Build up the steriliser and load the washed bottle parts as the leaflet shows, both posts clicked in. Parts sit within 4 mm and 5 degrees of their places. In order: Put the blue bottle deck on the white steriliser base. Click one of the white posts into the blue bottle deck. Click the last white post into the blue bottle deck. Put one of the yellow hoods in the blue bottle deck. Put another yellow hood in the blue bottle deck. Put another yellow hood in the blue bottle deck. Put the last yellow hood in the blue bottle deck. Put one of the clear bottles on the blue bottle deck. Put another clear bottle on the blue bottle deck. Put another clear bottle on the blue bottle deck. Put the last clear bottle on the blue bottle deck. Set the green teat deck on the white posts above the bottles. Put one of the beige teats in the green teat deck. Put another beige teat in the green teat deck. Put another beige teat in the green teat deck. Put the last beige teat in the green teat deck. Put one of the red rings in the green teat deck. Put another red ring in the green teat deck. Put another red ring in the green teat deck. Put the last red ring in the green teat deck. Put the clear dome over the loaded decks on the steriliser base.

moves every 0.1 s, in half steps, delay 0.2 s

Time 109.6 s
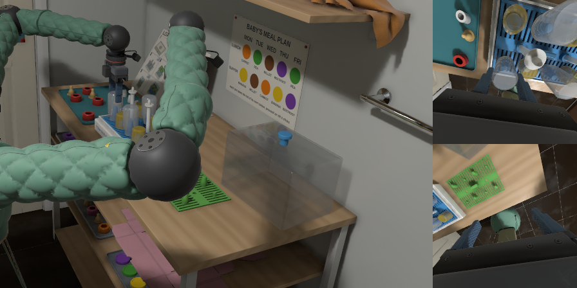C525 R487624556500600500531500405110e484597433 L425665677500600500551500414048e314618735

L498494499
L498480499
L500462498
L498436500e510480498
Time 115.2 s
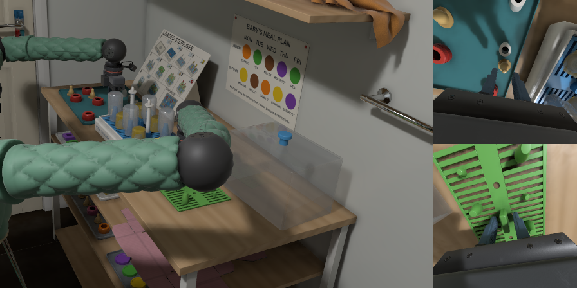C525 R493696596500600500413500450034e501614473 L418685710500600500551500414032e295648734

hold
R500496498500500500466
hold
hold
hold
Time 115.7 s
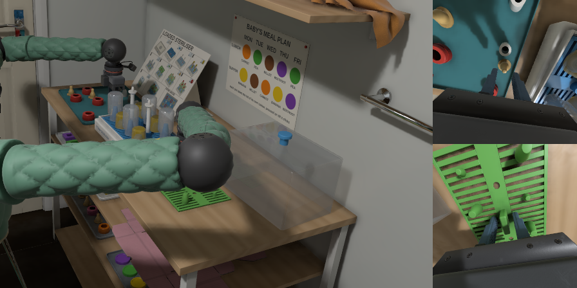C525 R493696596500600500413500450030e501614473 L418685710500600500551500414032e295648734

hold
hold
R498490499
R498478499
R496458501
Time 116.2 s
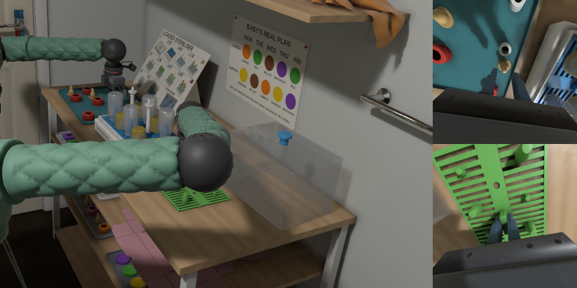C525 R493696596500600500414500450011e501614473 L418685710500600500551500414032e295648734

R493434504
R490412511e492460516
R486396518e489450523
R483394523e488450529
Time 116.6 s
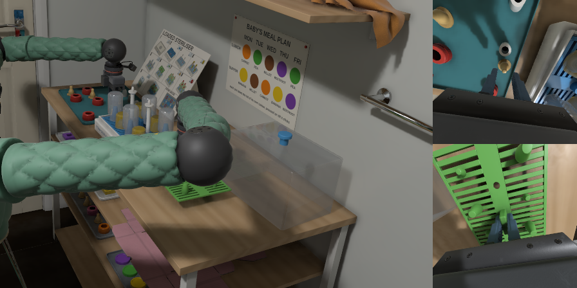C525 R492686597500600500413500450011e500611472 L418685710500600500551500414032e295648734

R481390525
R478396528
R477400532
R469410542500498500500e486456555
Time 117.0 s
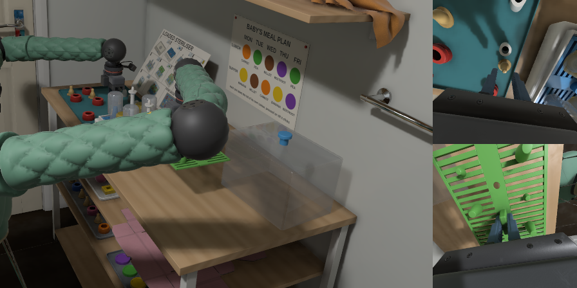C525 R488661604500600500413500450011e496597477 L417685710500600500551500414032e295647734

R461424554
R450444569
R444464579
R441482584500498500500
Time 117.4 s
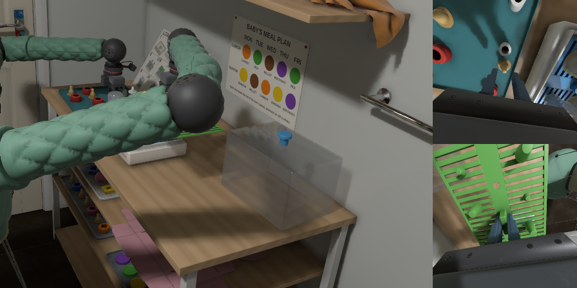C525 R482646613500600500414500449011e494589485 L417685710500600500551500414032e295647734

R440494586e485492604
R439502588502498500500e481494605
R438504586502498500500
R439504588502498500500
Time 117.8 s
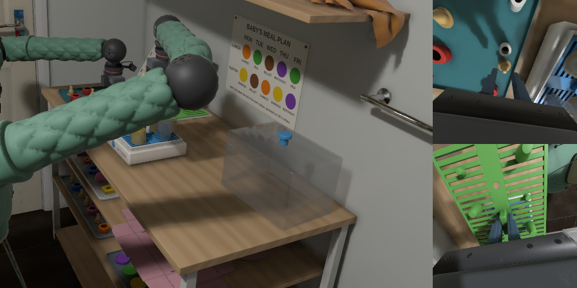C525 R467643635500600499415500448011e489584510 L418685710500600500551500414032e295647734

R440506588502498500500
R443506581
R449506572500498500500e470508591
R461506552
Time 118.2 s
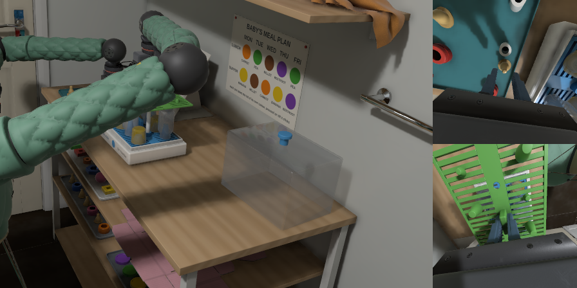C525 R455645654500600500415500447011e484585531 L418685710500600500551500414032e295647734

R475504533
R489500513
R494498501
R498498499502500500500
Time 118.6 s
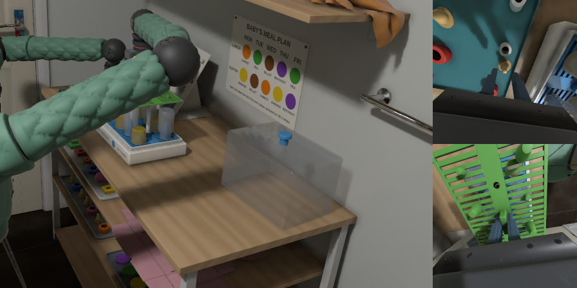C525 R449647663500600499416500446011e480585540 L418685710500600500551500414032e295647734

hold
hold
hold
R499500496
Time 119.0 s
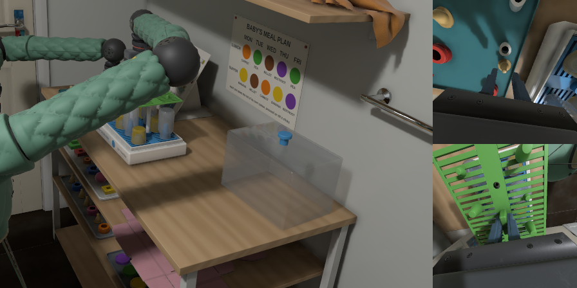C525 R449647663500600500416500446011e480585540 L417685710500600500551500414032e295647734

R499504496
R499506496
R500506498
R500508498
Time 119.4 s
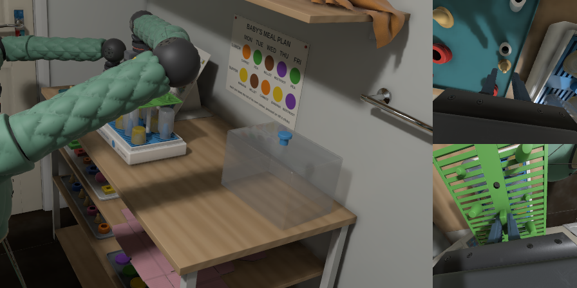C525 R449649663500600500416500446011e481586540 L417685710500600500551500414032e295647734

R499508496
R499508496
R500506498
R498506499
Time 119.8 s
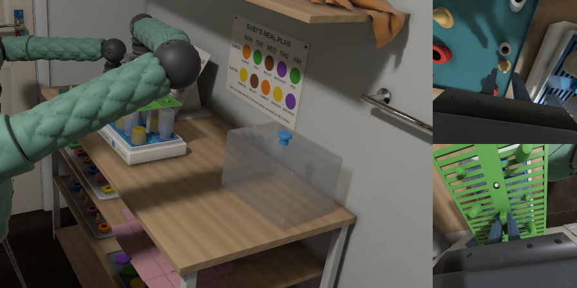C525 R449651663500600500416500446011e481587540 L418685710500600500551500414032e295647734

R497506497
R499504496
R499496496
hold
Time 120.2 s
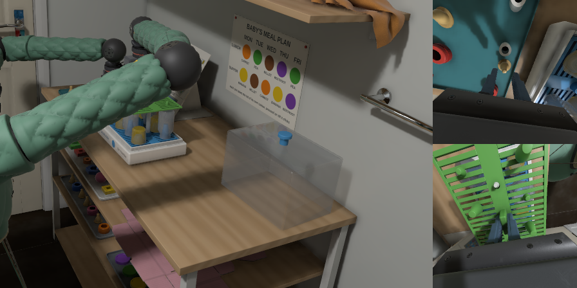C525 R449653663500600500416500447011e482588540 L417685710500600500551500414032e295647734

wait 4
R498496499500500500522
hold
R500496498
hold
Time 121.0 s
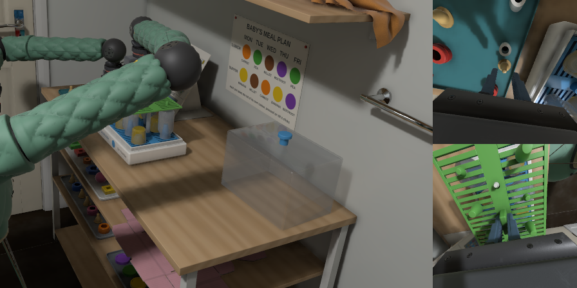C525 R449653663500600500416500446018e481588541 L418685710500600500551500414032e295647734

R499498496
hold
hold
R500486498
R500472498502500500530
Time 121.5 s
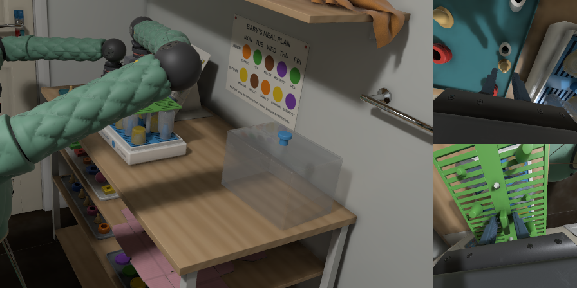C525 R449653663500600500416500446033e482588540 L418685710500600500551500414032e295647734

R501448496
R508426490500496500500
R526426478500488498500
R549448462499480496500
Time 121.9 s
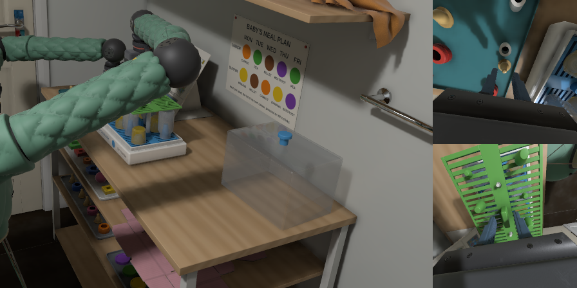C525 R450643662500600501416501446059e480584539 L417685710500600500551500414032e295647734

R574470448499472496500
R587490441499466494500
R596500434498464492500e530522444
R593502433498464492500e528520442
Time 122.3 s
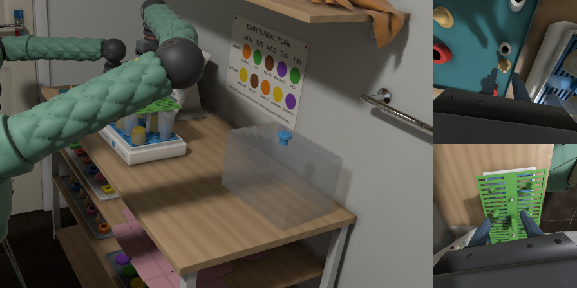C525 R462636654503600500426502433063e483583531 L418685710500600500551500414032e295647734

R593500433498462492500e526522443
R592502435498462492500
R596502434498464492500
R596502434498464492500
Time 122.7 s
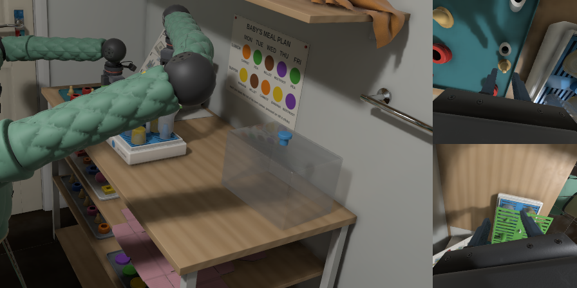C525 R485637639509600501451505413063e491588512 L417685710500600500551500414032e295647734

R594502435498464492500
R592500435498464492500
R594500435498462492500
R594502435498462492500e511524452
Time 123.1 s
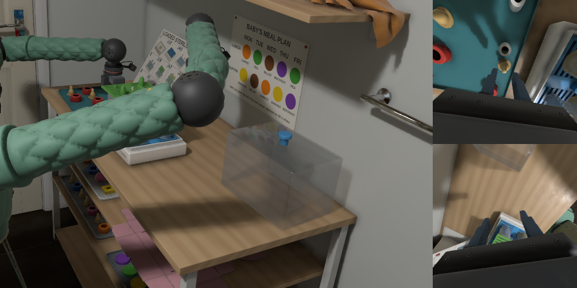C525 R506638625514599503477506403063e495594497 L418685710500600500551500414032e295647734

R594502435498462492500e509522453
R594500435498464492500
R596500434498464492500
R594502435498462492500
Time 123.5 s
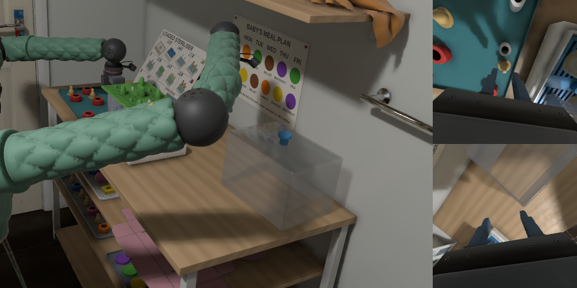C525 R524639613517598506502505400063e497597487 L418685710500600500551500414032e295647734

R594502435498462492500
R592502437498464492500
R592500437498464492500 L498502499
R585502441498466492500e503522479 L498510500
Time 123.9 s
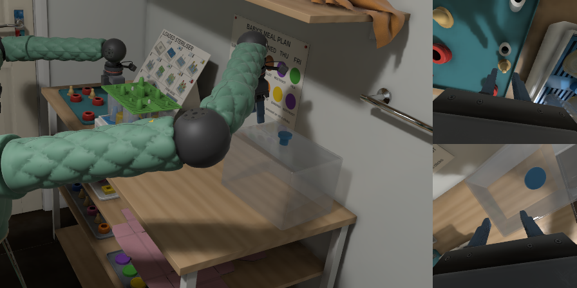C525 R545640600520598510530503405063e498603475 L418685710500600500551500414032e295647734

R567502452499474494500e503518487 L498520500
R544500467499482496500e503514497 L500524498
R523500482499490496500 L500520498
R508498492 L498510499
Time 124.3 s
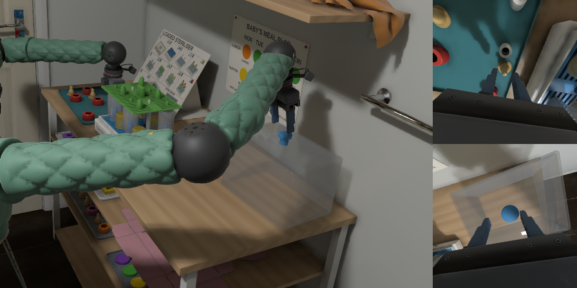C525 R562641589521597513552501414063e498607467 L418689710500600500551500414032e294649733

L498502499
hold
hold
L500496498500500500475
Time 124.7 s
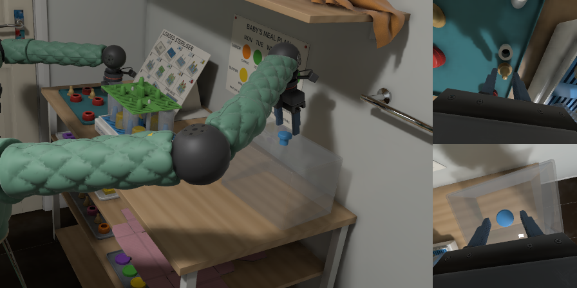C525 R564641588522597513553500415063e498607467 L418691711500600500551500414032e294649733

hold
hold
hold
hold
hold
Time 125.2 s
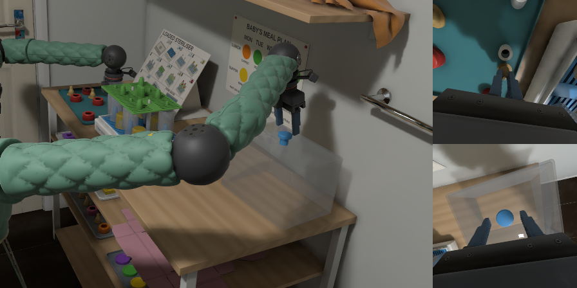C525 R564641588522597513553500415063e498607467 L418691711500600500551500414010e294649733

L497498497500500500497
hold
hold
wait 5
L498482499
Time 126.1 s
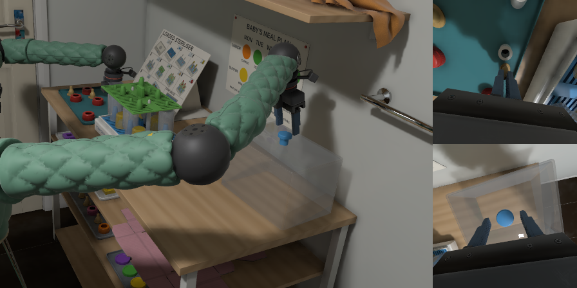C525 R564641588522597513553500415063e498607467 L418691710500600500551500414007e294649733

L498462499
L501432496
L502408491
L507394486
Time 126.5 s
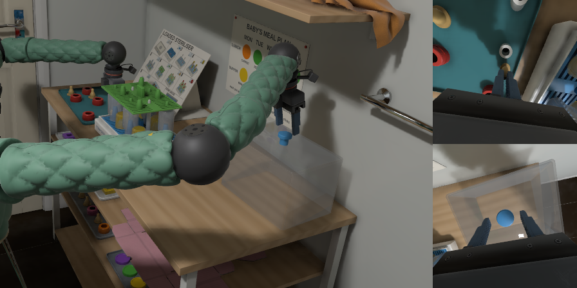C525 R564641588522597513553500415063e498607467 L418684710500600500551500414007e295647734

L511390479
L517392469
L521394460
L526398455e549404501
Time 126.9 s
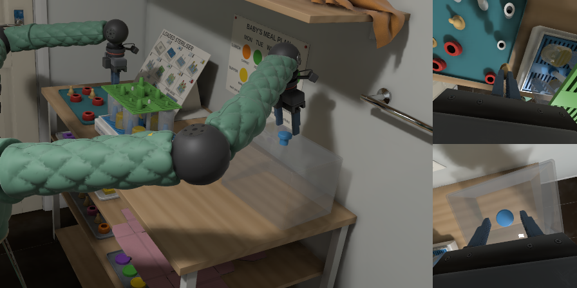C525 R564641588522597513553500415063e498607467 L420661706500600500551500414007e301635735

L529406450e555408497
L539420439e562404494
L549436427
L555456419
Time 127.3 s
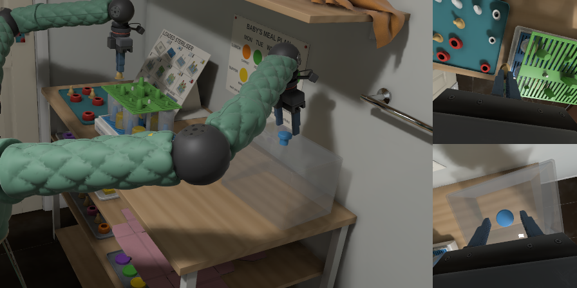C525 R564641588522597513553500415063e498607467 L427642696500600500551500414007e311616735

L560468412
L565476411e591408475
L566484413e594420472
L568492414e599426467
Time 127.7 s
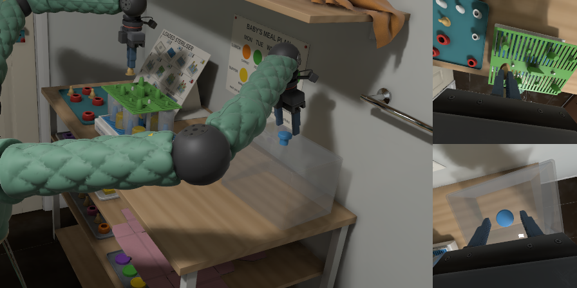C525 R564641588522597513553500415063e498607467 L441634678500600500551501414007e327594730

L571502416e602432462
L577510418e608442460
L577518425e608456460
L575530435e606468463
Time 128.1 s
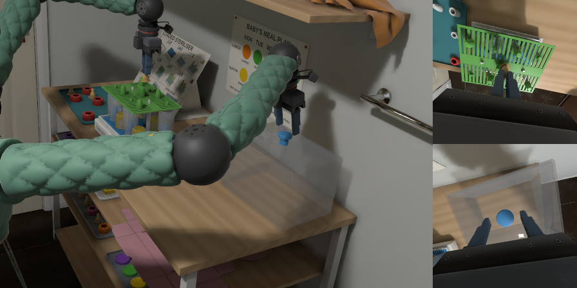C525 R564641588522597513553500415063e498607467 L454634662499600500551501414007e342582724

L568534449e595482467
L550528468
L527518483
L511508493
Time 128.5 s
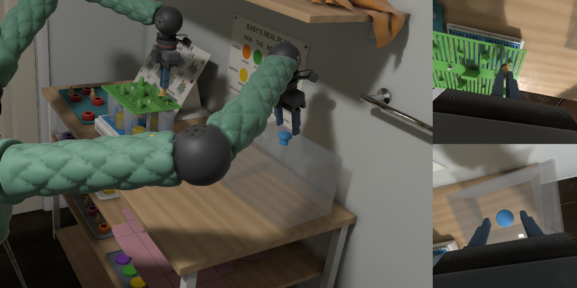C525 R564641588522597513553500415063e498607467 L471642649499600500551501414007e364573715

hold
hold
hold
hold
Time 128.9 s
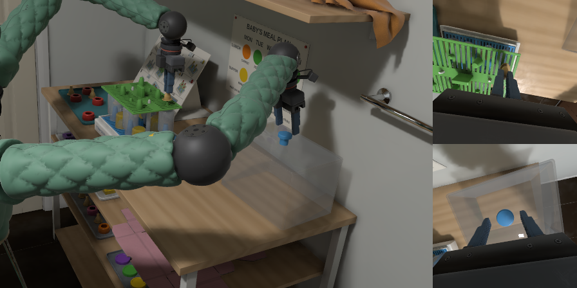C525 R564641588522597513553500415063e498607467 L473643648500600500551500414007e366573715

hold
L498508500
L499520502
L498520500
L500514498500500500523
